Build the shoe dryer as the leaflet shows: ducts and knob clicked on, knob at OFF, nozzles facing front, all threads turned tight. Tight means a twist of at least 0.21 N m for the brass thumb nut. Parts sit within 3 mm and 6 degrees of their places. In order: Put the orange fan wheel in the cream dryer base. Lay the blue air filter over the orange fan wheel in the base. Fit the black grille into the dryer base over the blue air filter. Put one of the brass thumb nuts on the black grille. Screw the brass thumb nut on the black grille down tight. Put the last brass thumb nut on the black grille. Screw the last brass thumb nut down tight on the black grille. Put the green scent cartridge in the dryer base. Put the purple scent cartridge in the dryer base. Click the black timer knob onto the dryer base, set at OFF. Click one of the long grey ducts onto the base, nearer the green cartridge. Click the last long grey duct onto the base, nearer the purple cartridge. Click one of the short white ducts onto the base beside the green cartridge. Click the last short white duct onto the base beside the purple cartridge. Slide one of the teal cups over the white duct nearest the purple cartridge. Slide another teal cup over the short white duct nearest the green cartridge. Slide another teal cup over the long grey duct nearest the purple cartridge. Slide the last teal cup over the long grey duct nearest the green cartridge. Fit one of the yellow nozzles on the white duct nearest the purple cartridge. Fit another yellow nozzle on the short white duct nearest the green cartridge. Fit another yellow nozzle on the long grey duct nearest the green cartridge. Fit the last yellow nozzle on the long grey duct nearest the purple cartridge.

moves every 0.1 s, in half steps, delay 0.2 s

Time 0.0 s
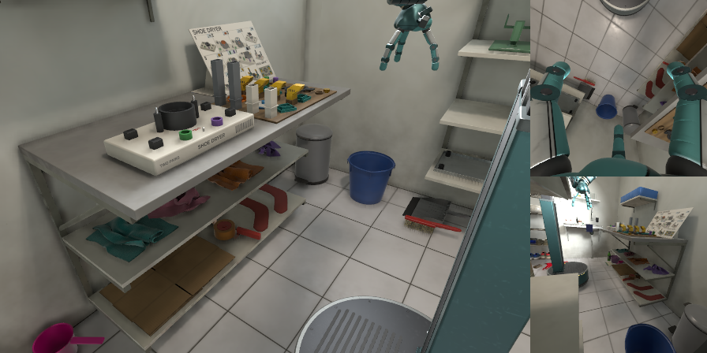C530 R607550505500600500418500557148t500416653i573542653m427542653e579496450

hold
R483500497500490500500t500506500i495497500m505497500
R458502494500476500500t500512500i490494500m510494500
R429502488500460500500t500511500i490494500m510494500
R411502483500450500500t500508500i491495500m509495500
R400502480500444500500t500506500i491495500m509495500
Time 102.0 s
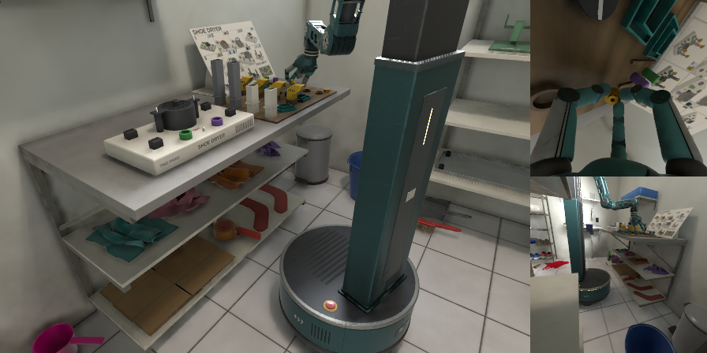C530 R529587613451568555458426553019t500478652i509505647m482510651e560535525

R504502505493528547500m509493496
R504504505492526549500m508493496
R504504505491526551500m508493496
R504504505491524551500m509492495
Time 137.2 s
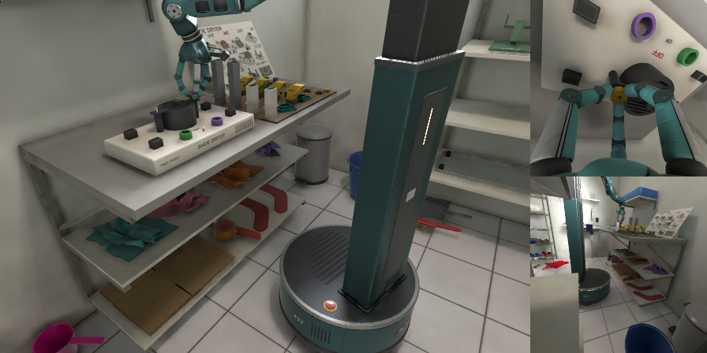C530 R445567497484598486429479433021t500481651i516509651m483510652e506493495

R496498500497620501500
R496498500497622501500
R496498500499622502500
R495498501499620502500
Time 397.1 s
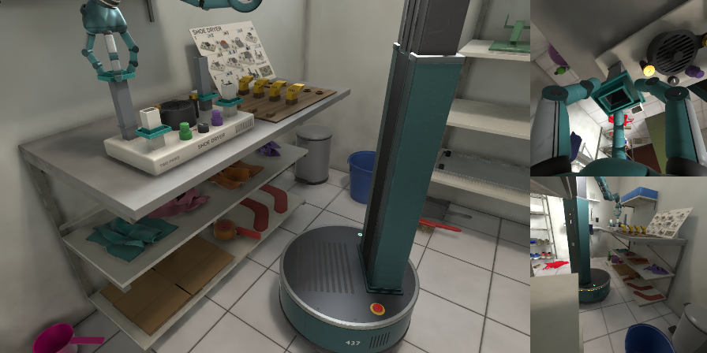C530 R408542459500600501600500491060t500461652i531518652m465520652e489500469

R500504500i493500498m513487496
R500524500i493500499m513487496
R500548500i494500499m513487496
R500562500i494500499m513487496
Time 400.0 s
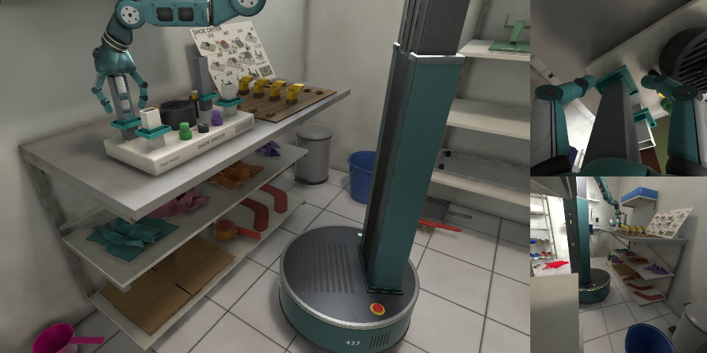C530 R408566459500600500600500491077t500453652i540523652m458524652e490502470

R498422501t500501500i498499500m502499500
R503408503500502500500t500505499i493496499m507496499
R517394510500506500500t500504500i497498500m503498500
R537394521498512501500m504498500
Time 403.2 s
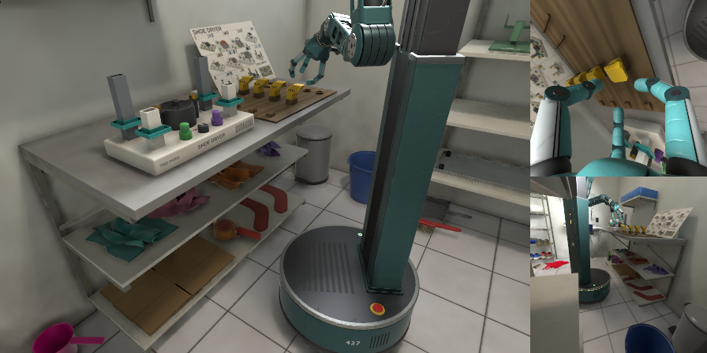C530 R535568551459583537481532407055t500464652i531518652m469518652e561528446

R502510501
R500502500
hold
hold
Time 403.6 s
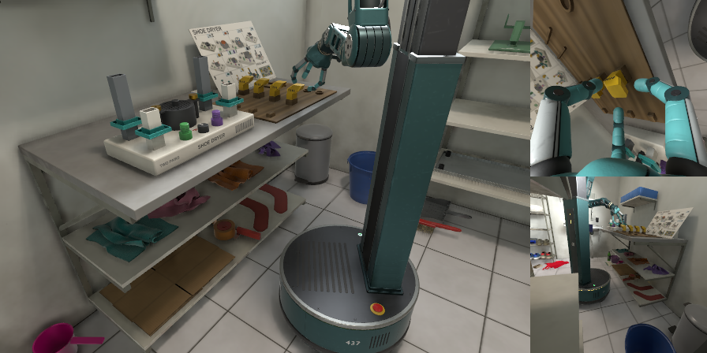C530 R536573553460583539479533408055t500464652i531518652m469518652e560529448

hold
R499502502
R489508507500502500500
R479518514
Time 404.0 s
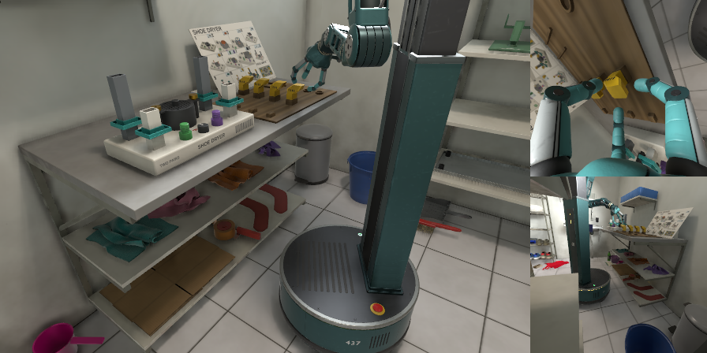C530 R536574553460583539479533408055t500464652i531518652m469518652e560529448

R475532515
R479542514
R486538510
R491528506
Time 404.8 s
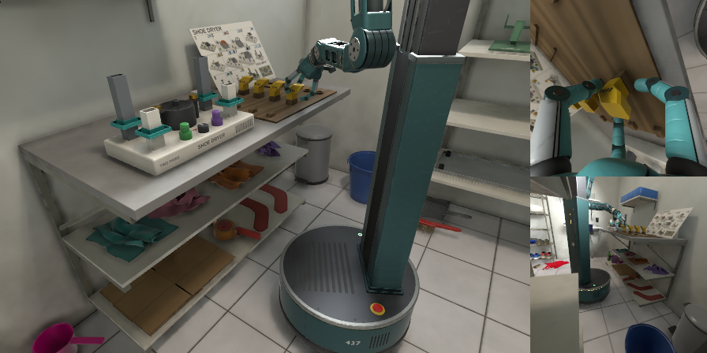C530 R530584557460583539478533408055t500464652i531518652m469518652e564531454

hold
hold
hold
R502500499
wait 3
Rt500505500i496498500m505497500
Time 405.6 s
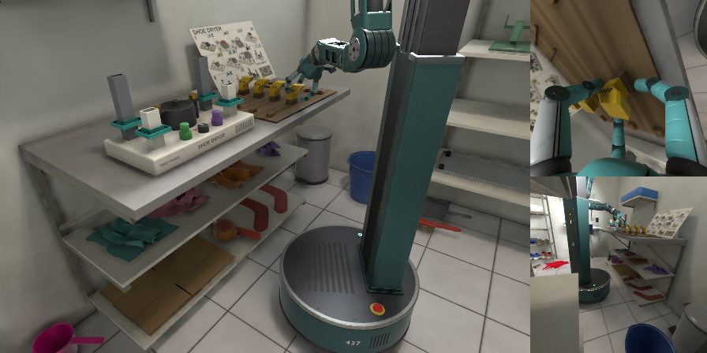C530 R530584557460583539478533408055t500464652i531518652m469518652e564531454

Rt500511500i491495500m510495500
Rt500511500i490494500m510494500
Rt500508500i490494500
R500502500t500498499i490494500m499500499
Rt500505498i498499499m508495497
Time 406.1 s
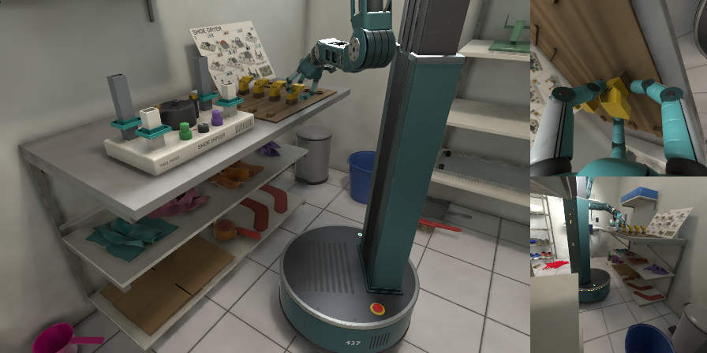C530 R530584557460583540478533408041t500471653i524514652m474515653e564531454

Rt500510496i495497496m514492494
Rt500514495i493496494m517490493
hold
hold
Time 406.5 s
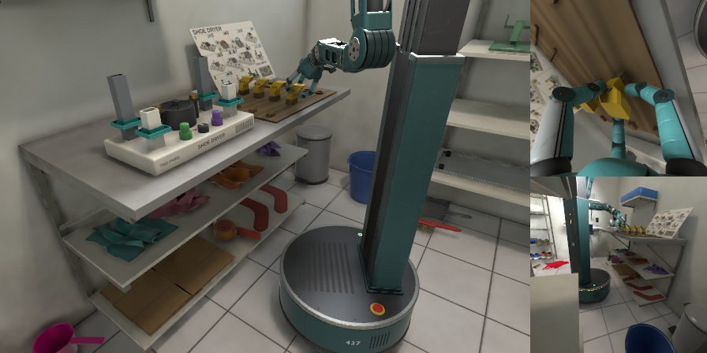C530 R530584557460583539478533408034t500471653i516509651m475514653e564531454

R500496500t500512496i499499500
R500484500e500482500
R500466500e500464500
R500452500e500454500
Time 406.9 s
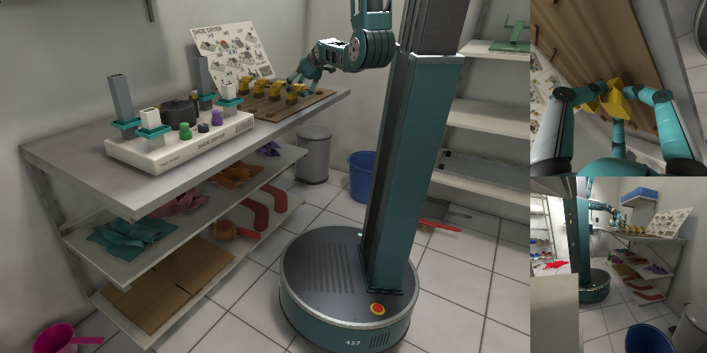C530 R530584557460583539478533408030t500472652i512507648m475514653e564531454

R502446499e499456498
R500448500e499458498
R500456500e500460500
R500464500e501460502
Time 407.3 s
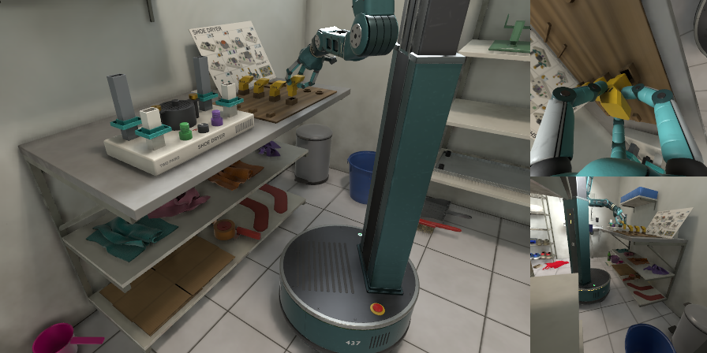C530 R530574557460583539478533408030t500472652i512507648m475514653e564523454

R501476502e501462502
hold
hold
hold
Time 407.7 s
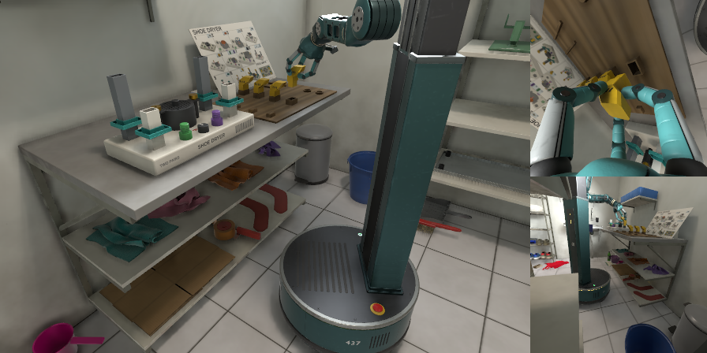C530 R530566557460583539478533408030t500472652i512507648m475514653e564514454

hold
hold
R495466495
R483436490
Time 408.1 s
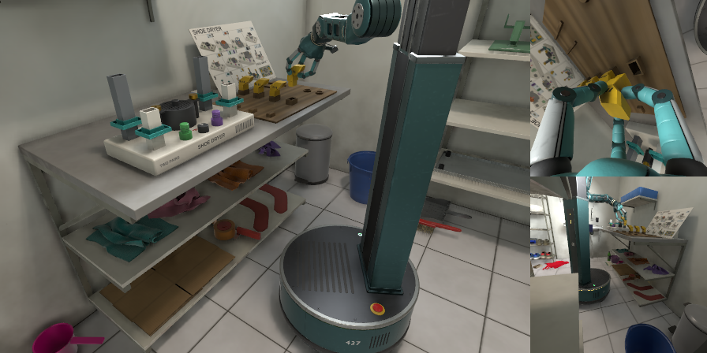C530 R530566557460583539478533408030t500472652i512507648m475514653e564513455

R458428476493500496500
R436436463485500490500
R427454460484506486500
R425474460487510483500
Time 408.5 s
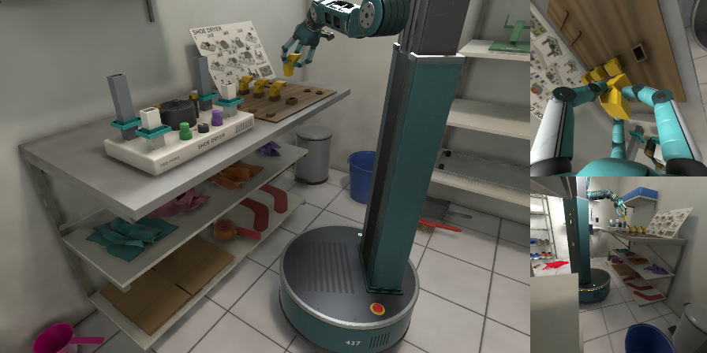C530 R524554553462585537479530407030t500472652i512507648m475514653e569513455

R421482453494508487500
R409482433508502500500i498499498m515490493
R405480416516494512500
R407478403513488519500
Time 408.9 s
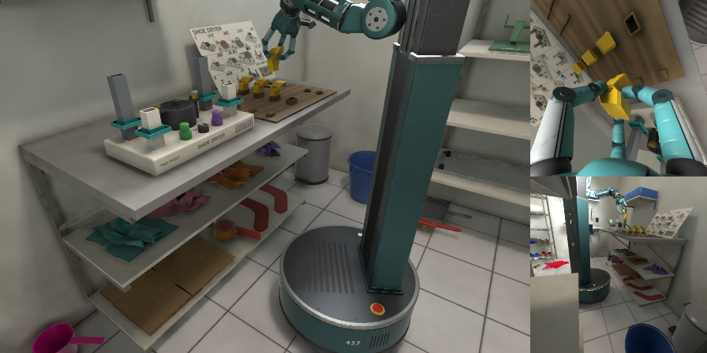C530 R508548543472590534476527407030t500472652i512507648m475514653e574516470

R415480394507486517500i499499500m515490494
R423480390m515490494
R428482387499494502500m515490494
R436484387m515490493
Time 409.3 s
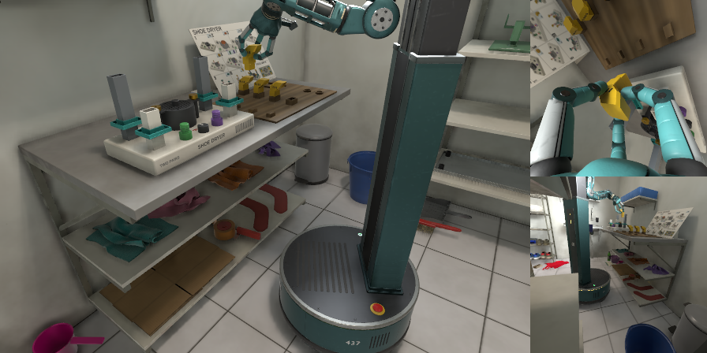C530 R490543522460582540479534408030t500472652i511507647m475514653e574517482

R450496400m515490493
R466520428m515489493
R483534461m515489493
R494524487m515489493
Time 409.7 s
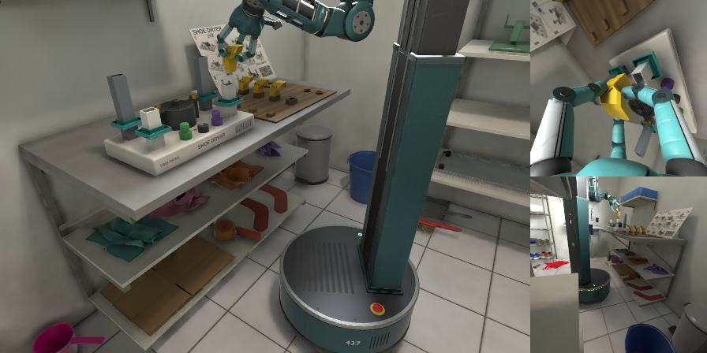C530 R477541501459582539479534408030t500472652i511507648m475514653e558519483

Rm515489493
Rm515489493
Rm515489493
Rm515489493
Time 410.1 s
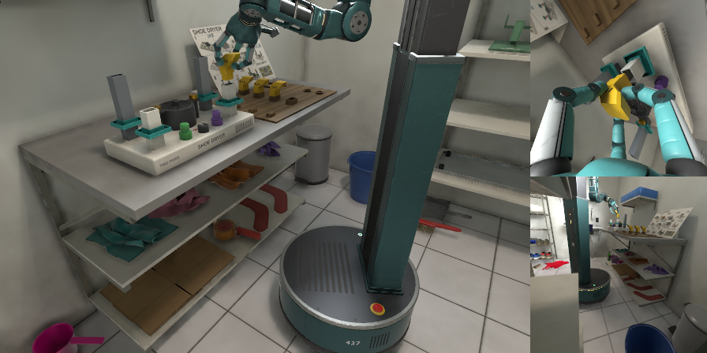C530 R476545498459583539480533408030t500472652i511507648m475514653e556519482

Rm515489493
Rm515489493
R500500500m514489493
Rm514489493
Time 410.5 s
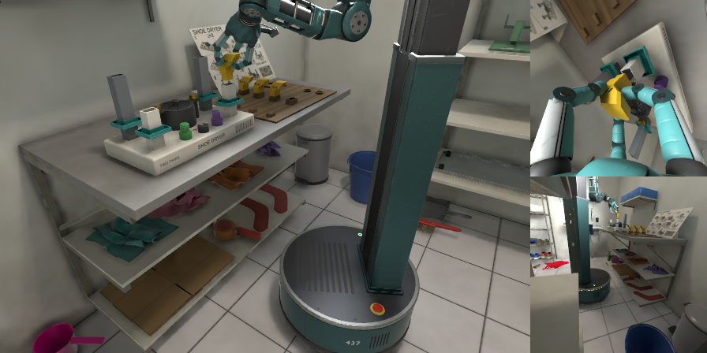C530 R476545497459583538480533408030t500472652i511507648m475514653e556519482

Rm514489493
R499498498m514489493
R499500498m514489493
R501508498501498502500i498499498m514489493
R503518497501498504500m514489493
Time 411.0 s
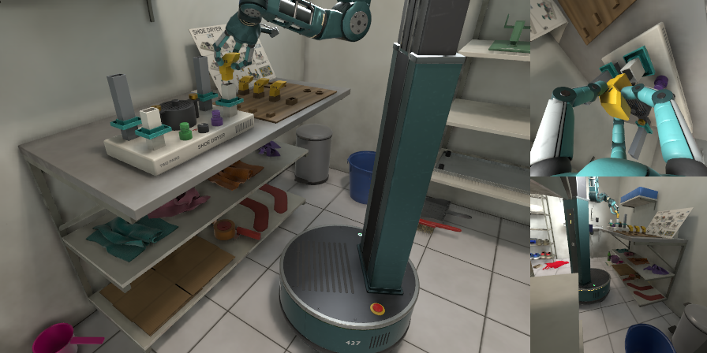C530 R476545497459583538480533408030t500472652i511507648m475514653e556519482

R504522499i499499499m514489494
R502520499m514489494
R502512499m514488494
Rm514488493
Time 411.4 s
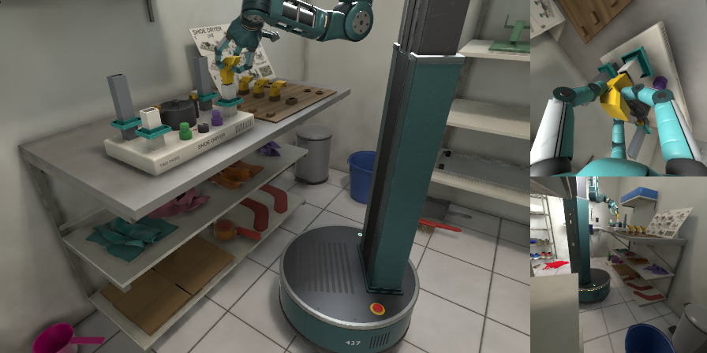C530 R476548497457582539480533408030t500472652i511506647m475514653e557519483

Rm514488493
R500500500m514488493
Rm514488493
R500508500m514488493
R500516500m514488493
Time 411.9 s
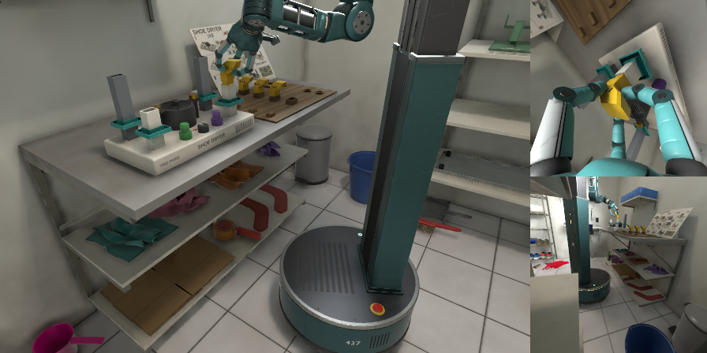C530 R476550497457582538480533408030t500472652i511507647m475514653e558519483

R500518500m514488493
R500514500m514488493
R500508500m514488493
Rm514488493
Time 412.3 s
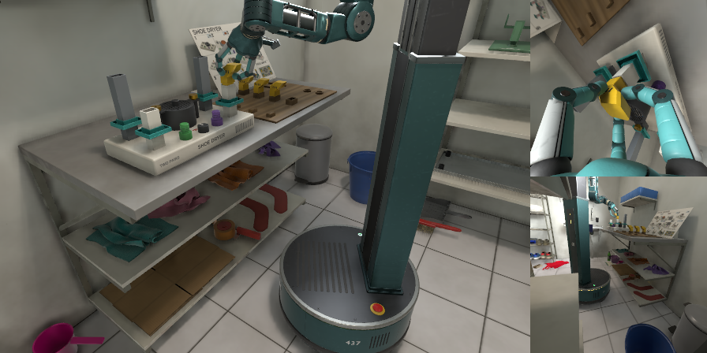C530 R476553497457582539480533408030t500472652i511507647m475514653e558519483

Rm514488493
Rm514488493
Rt500510497m512490495
Rt500504499i500499500m505496498
Rt500499500m499500500
Ri501501500
Rt500499500i502501500m499501500
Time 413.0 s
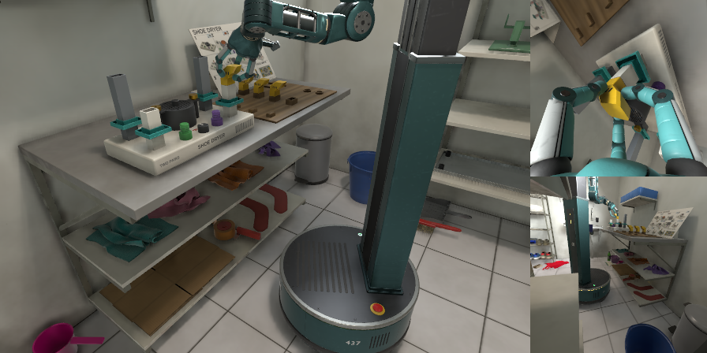C530 R476553497457582538480533408030t500471653i512507647m475514653e558519483

Rt500498499i503502500m499501499
Rt500496500i505503501m497502500
Rt500493500i513508504m494503500
Rt500495500i514508504m496502500
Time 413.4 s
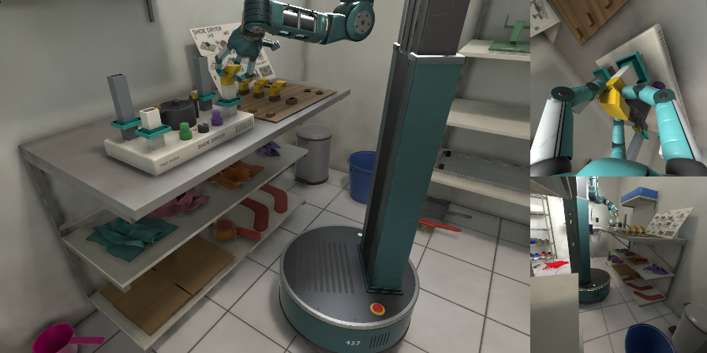C530 R476553497457582538480533408035t500469653i513508647m473516653e558519483

Rt500498500i512507503
hold
Rt500501500i504502501
hold
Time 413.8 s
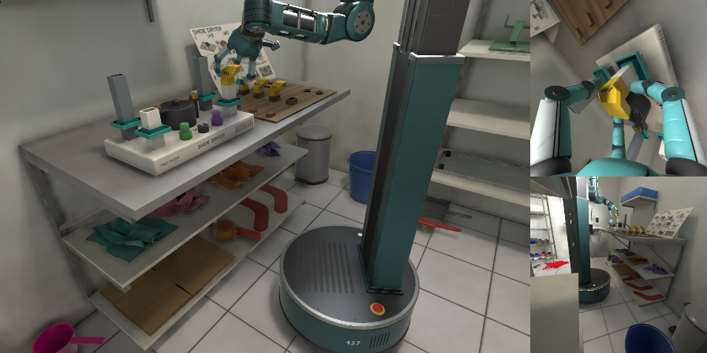C530 R476553497457582538480533408053t500463652i527516651m469518653e558519483

hold
R507480494
R516460489
R525444491
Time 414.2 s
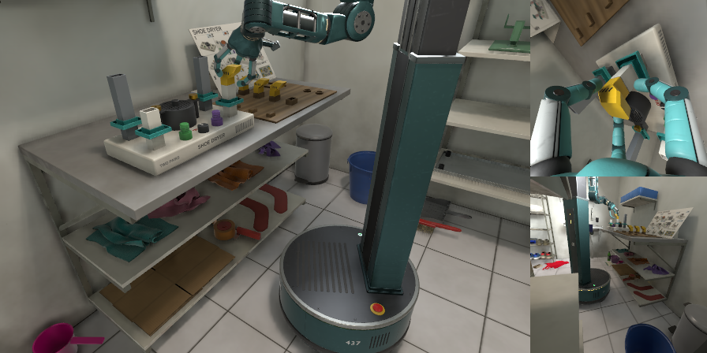C530 R476553497457582538480533408055t500464652i531518652m469518653e558519483

R534442503
R546470541499498502500
R556504582496498501500
R560522606496506495500
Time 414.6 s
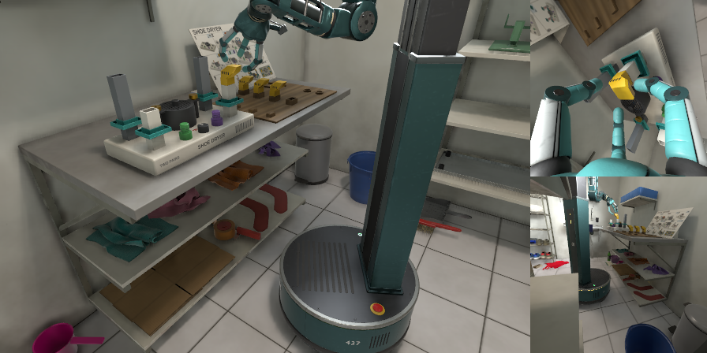C530 R482542497457582538481533408055t500464652i531518652m469518653e560519484

R557526609496512486500
R555530610491514482500
R554530606485510481500
R549528597482502488500
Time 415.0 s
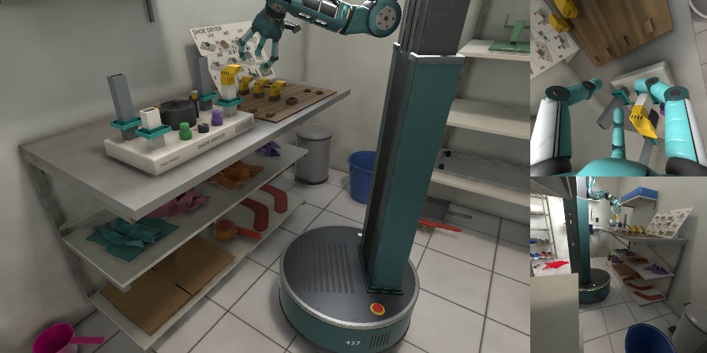C530 R495546519464586536478530407055t500464652i531518652m469518653e575517485

R545524589481494499500
R546524585488490509500
R544522579506488521500
R543522573516490527500
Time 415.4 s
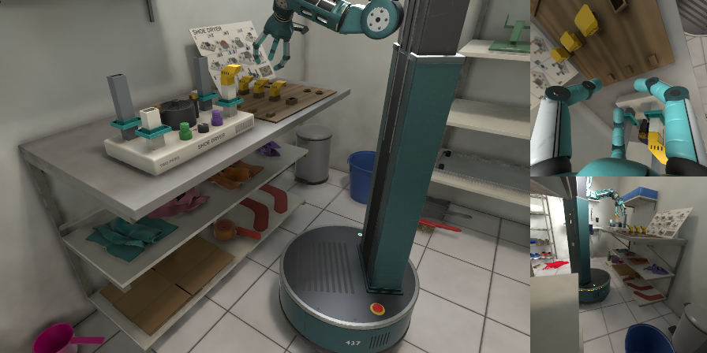C530 R505552538468592523481518403055t500464652i531518652m469518653e574516473

R542522570516494522500
R540534572512498513500
R539556576506500507500
R533572568
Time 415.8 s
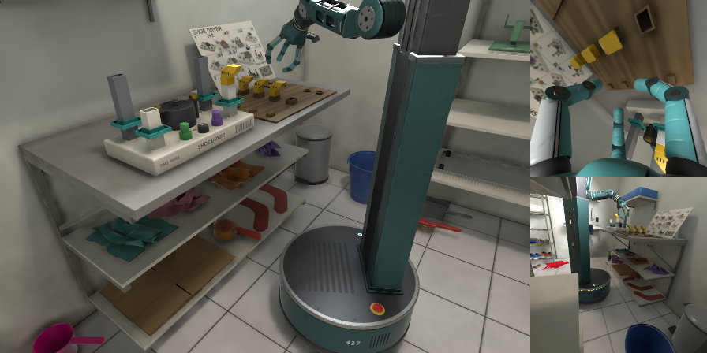C530 R514557554453584527484522404055t500464652i531518652m469518653e569515463

R522574542500500500500
R511558516
R504528501
hold
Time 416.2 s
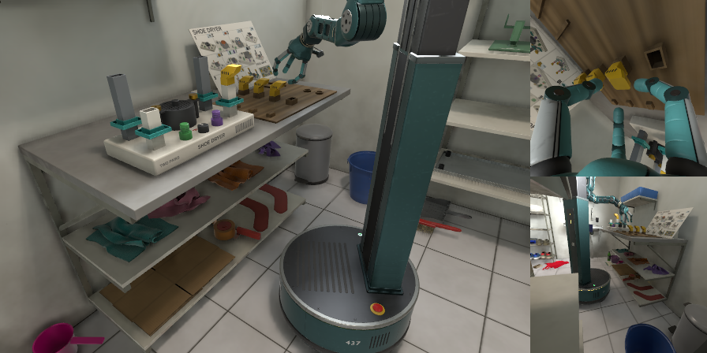C530 R519572565451583527484523404055t500464652i531518652m469518653e561517469

R502500499
hold
hold
R488510508500502500500
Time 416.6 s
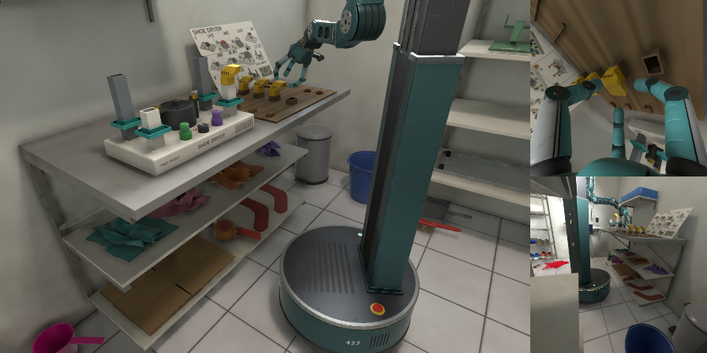C530 R520573565451583528484523404055t500464652i531518652m469518653e561517469

R477520515
R475532515
R481540513
R486538510
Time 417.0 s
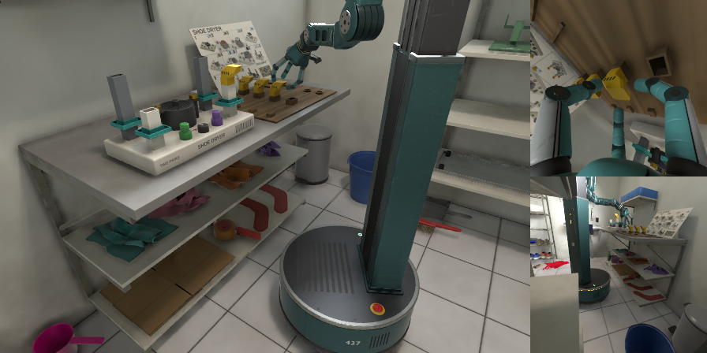C530 R517576567451583528483523404055t500464652i531518652m469518653e561518472

R490528509
R495516504
hold
hold
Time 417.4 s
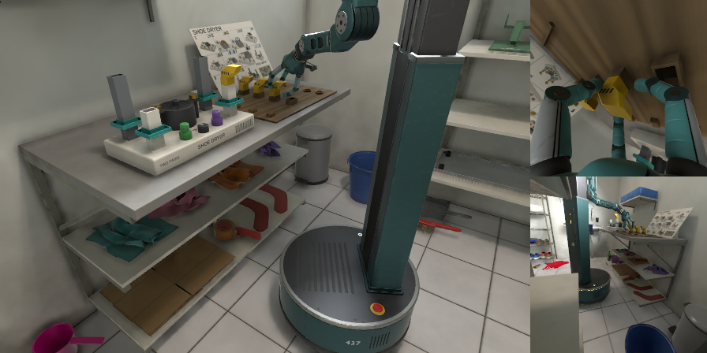C530 R514584569451583528483523404055t500464652i531518652m469518653e560518477

hold
Rt500506500i495497500m505497500
Rt500511500i491495500m510494500
Rt500512500i490494500m511494500
Rt500509500i490494500
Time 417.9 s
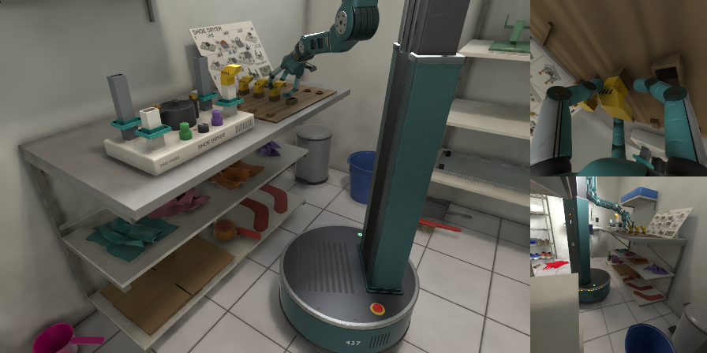C530 R514584569452583528483523404049t500468653i528516652m471517653e560518477

Rt500502499i498499500m504498499
Rt500506497i497498498m509495496
Rt500510495i493496495m515491493
Rt500513495i490494494m517490492
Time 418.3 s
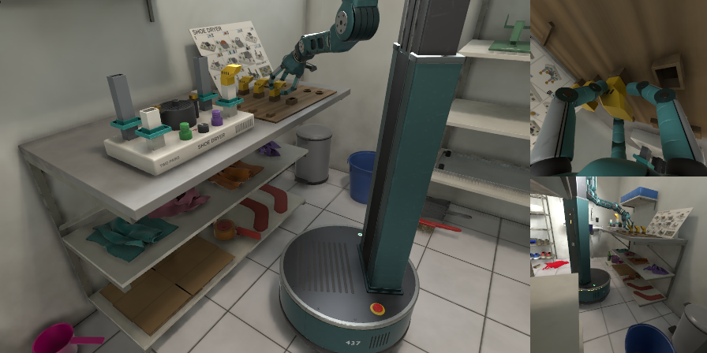C530 R514584569451583528483523404037t500472654i519511652m474515654e560518477

Ri493496496m516491493
hold
hold
R500476500
R500450500
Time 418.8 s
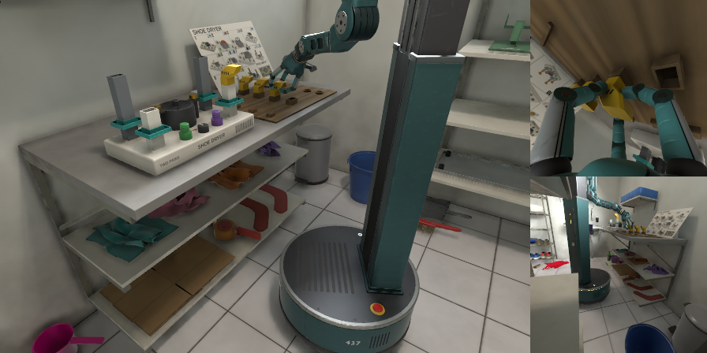C530 R514584569451583528483523404030t500472653i512507648m475514653e560518477

R500428500
R499412498
R497392497i499499500
R491380490
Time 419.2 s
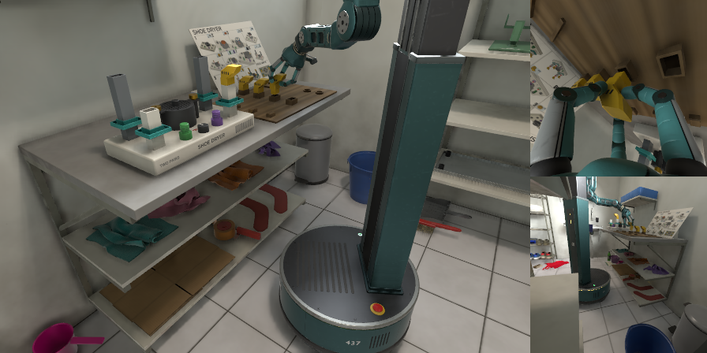C530 R514575569452583529483523404030t500472653i512507647m475514653e560518475

R472386466
R449406441
R430438417
R418468404
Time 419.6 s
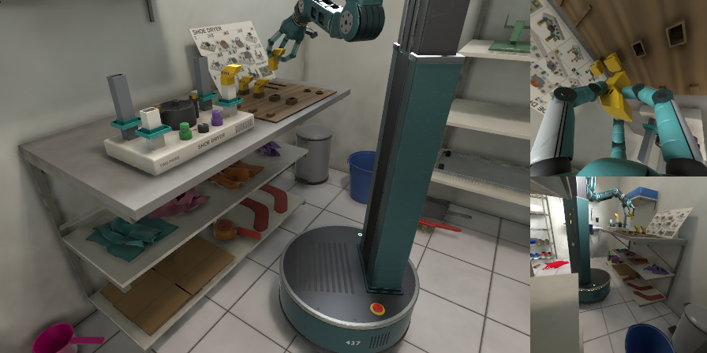C530 R511551566452583529483523404030t500472653i512507648m475514653e562518473

R414484397
R413488395
R415492394
R415492393498496501500
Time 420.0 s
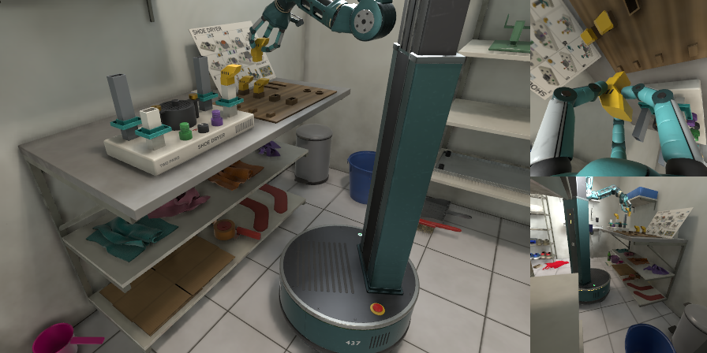C530 R495541547452583529483524404030t500472653i512507648m475514653e569517474

R417492392
R420490389
R423492384
R425492384498498501500
